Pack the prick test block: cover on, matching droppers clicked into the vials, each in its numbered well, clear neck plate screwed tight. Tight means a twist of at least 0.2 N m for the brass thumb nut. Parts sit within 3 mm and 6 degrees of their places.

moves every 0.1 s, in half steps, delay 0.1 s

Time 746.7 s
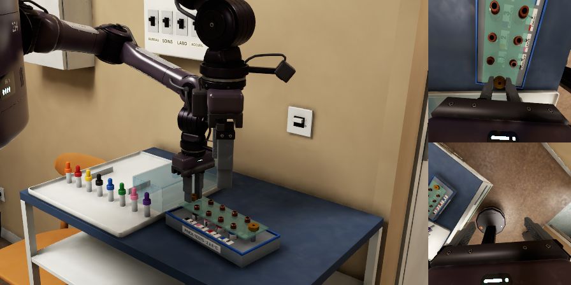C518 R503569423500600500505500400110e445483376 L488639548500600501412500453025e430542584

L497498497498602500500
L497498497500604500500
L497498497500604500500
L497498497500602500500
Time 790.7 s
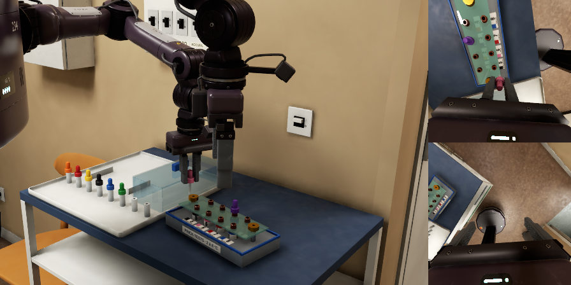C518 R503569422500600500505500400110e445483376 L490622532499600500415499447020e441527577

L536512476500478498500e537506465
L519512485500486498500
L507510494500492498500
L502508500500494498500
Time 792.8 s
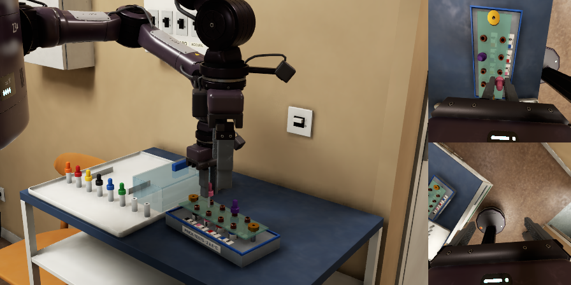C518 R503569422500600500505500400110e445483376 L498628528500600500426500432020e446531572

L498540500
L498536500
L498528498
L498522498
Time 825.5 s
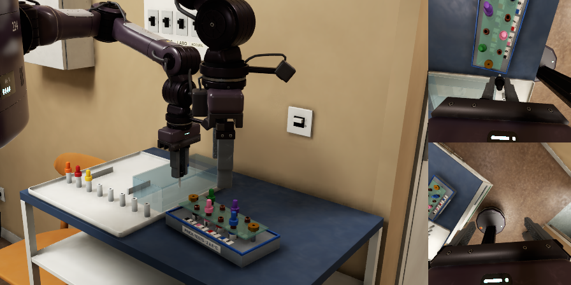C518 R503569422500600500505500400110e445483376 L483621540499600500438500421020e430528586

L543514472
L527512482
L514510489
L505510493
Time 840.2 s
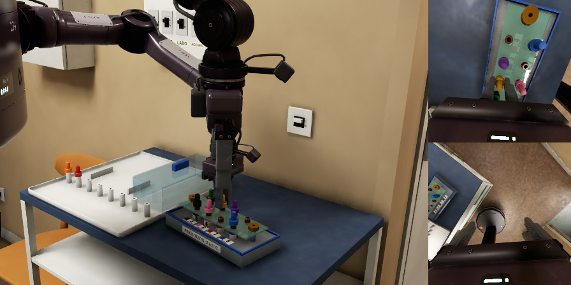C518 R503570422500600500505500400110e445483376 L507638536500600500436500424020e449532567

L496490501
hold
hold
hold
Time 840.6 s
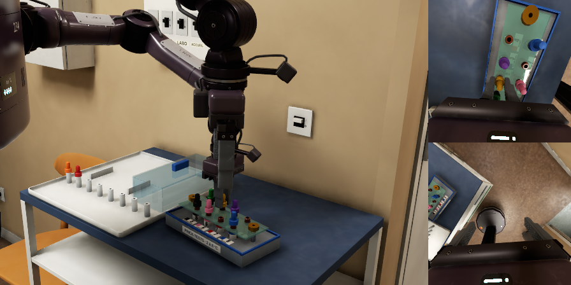C518 R503569422500600500505500400110e445483376 L507638536500600500435500424020e449532568

hold
L496494499
L496498499500500500512
hold
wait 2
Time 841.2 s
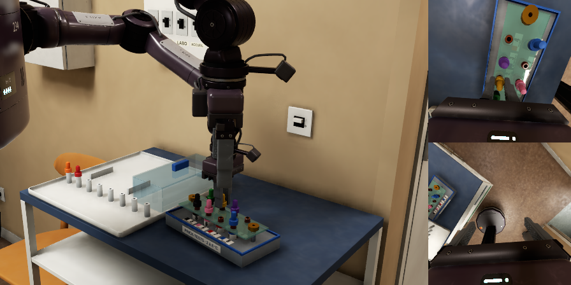C518 R503569422500600500505500400110e445483376 L507637536500600500435500424032e449532568

hold
hold
hold
L498478498
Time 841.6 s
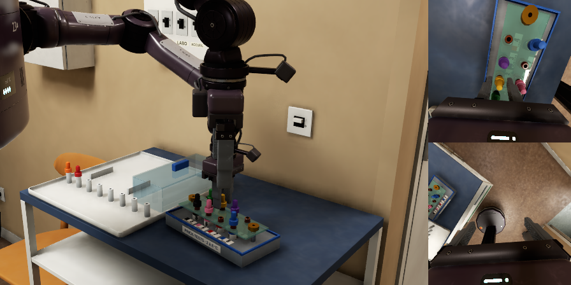C518 R503569422500600500505500400110e445483376 L507638536500600500435500424032e449532567

L496458501
L489448505
L477452509
L453460527
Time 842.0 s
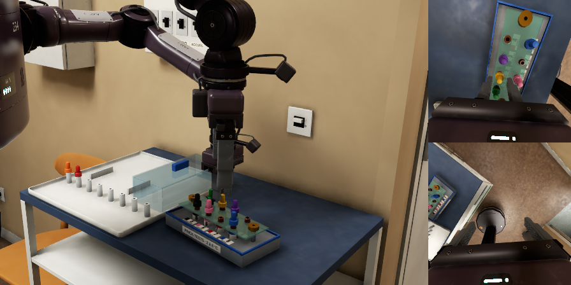C518 R503569422500600500505500400110e445483376 L505628537500600500435500424032e446527572

L426470543e445478557
L409478551
L404486554
L402492555
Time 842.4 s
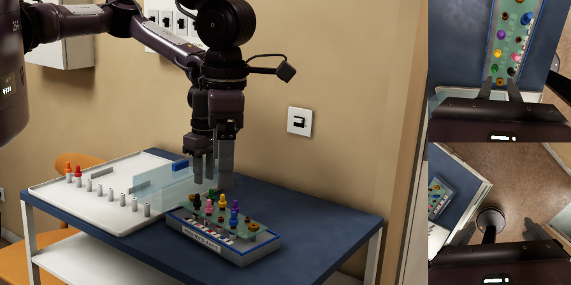C518 R503569422500600500505500400110e445483376 L487623547501600500436500424032e430524586

L403496552500498502500
L405498552
L404498554
L404500554
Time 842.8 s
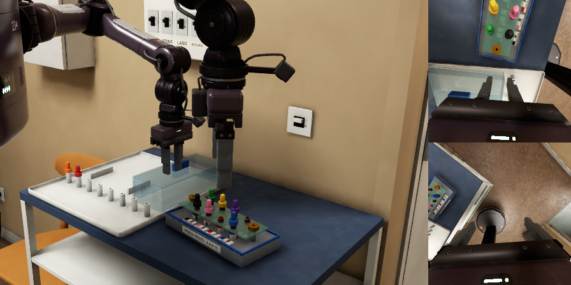C518 R503569422500600500505500400110e445483376 L468622558500600500436500423032e407526596

L403502552
L403504552
L403506552e382524494
L403508550e384514487
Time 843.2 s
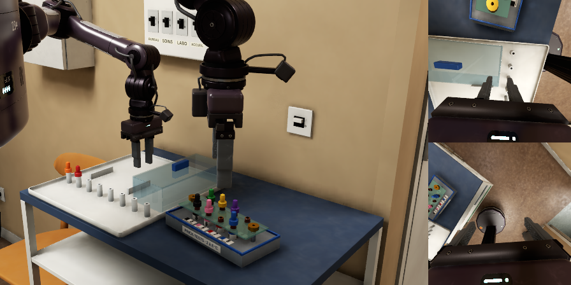C518 R503569423500600500505500400110e445483376 L444624572500600500436500423032e379530597

L405508550e395494478
L404508554
L405510554
L405512552
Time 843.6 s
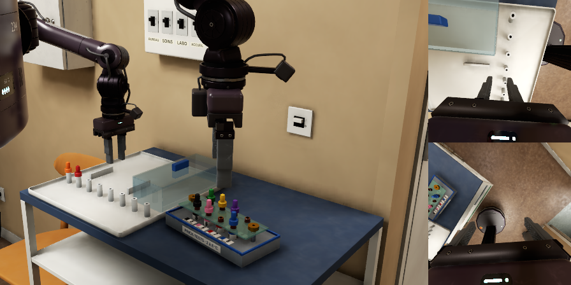C518 R503569422500600500505500400110e445483376 L426625582500600500436500423032e355528590

L407514551e422488454
L412518548e437492459
L421520542500498500500e456490467
L441516532e472490477
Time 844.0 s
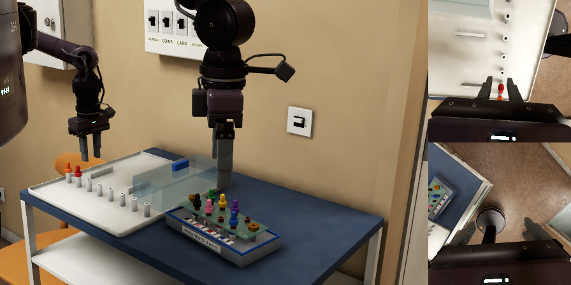C518 R503569422500600500505500400110e446483376 L406629593500600500436500423032e341525580

L461514519e485496487
L478512511
L485510505
L490508500
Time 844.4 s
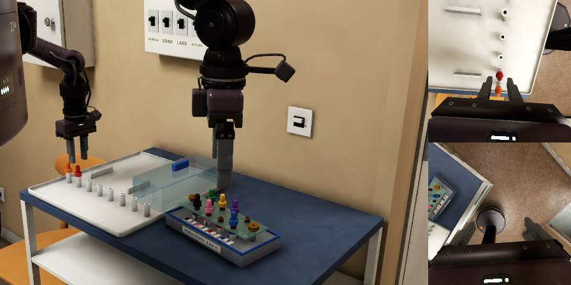C518 R503569423500600500505500400110e446483376 L399633598500600499437500423032e338525578

L496504499
hold
L498500498
hold
hold
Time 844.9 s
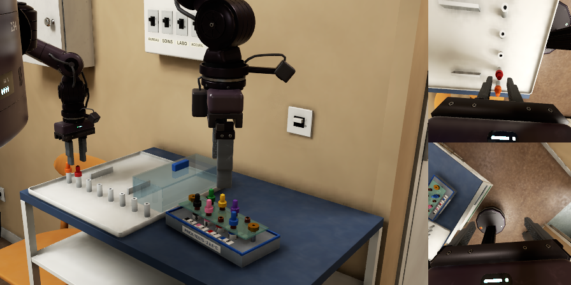C518 R503569423500600500505500400110e446483376 L398634598500600500437500422032e338525578

hold
hold
hold
L499498496
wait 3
L500514498
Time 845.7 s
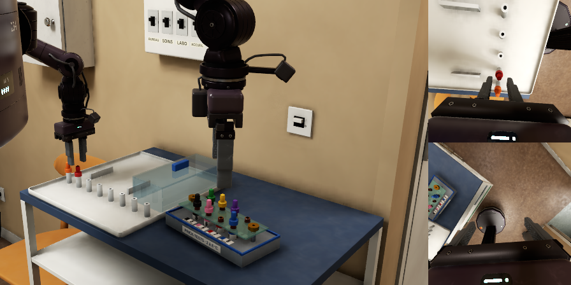C518 R503569422500600500505500400110e446483376 L398634598500600500437500422032e338525578

L500532498
L500538498
L500536498e513516511
L498528498
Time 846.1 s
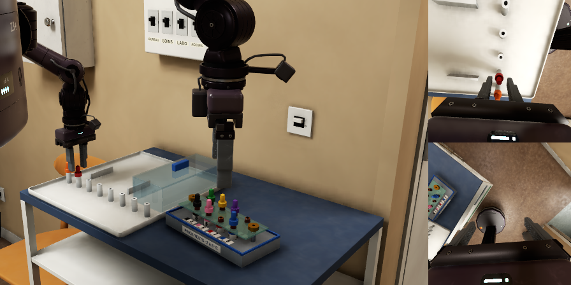C518 R503569423500600500505500400110e446483376 L398641598500600500437499422032e341527581

L498516498
L498506498502500500500
hold
hold
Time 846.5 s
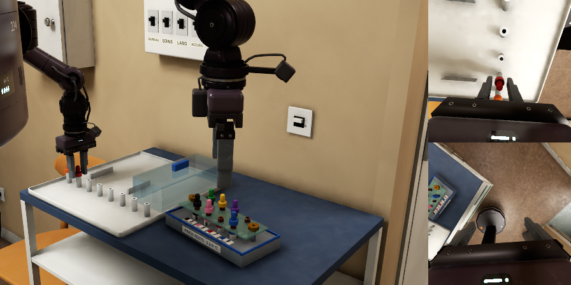C518 R503569423500600500505500400110e446483376 L398644598500600500437500422032e342528581

L500498498500500500468
hold
hold
hold
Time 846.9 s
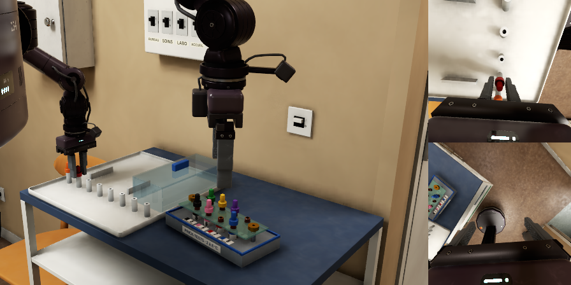C518 R503569423500600500505500400110e446483376 L398644598500600500437500422020e342528582

L497498497
hold
hold
hold
L498480498
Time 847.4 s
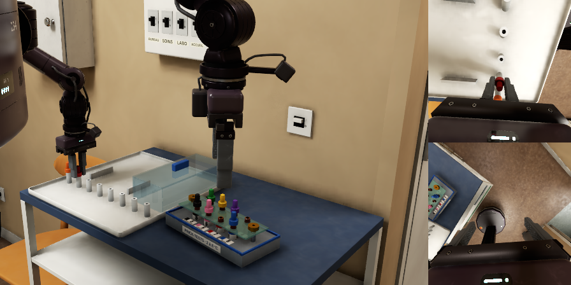C518 R503569422500600500505500400110e446483376 L398644598500600500437500423020e342528581

L498460498
L498446498
Re503502503 L503438493e482488485
L520442481e495496495
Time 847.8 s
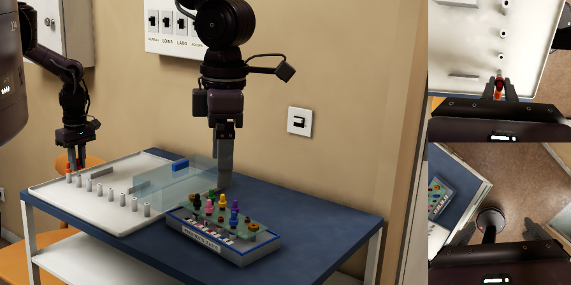C518 R503569423500600500505500400110e446483376 L398635598500600500437500423020e338525578

L542450466e512502510
L561456454
Re500502502 L574462445e552496540
L581466439500502500500e566492547
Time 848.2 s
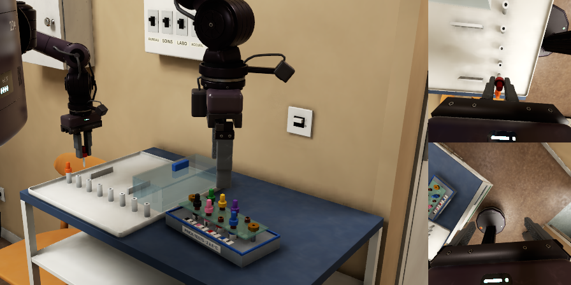C518 R503569422500600500505500400110e446483376 L409625590500600501437500422020e344524583

L580470437e583492549
L580474437e595494549
L578478436e597508542
L580478435
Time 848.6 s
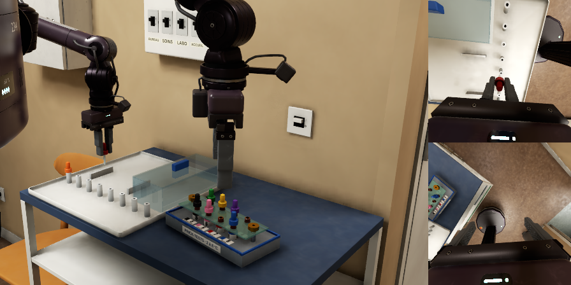C518 R503569422500600500505500400110e446483376 L428618577500600501436500423020e363524593

L582480435
L582482437
L584484436
L584486436500502498500
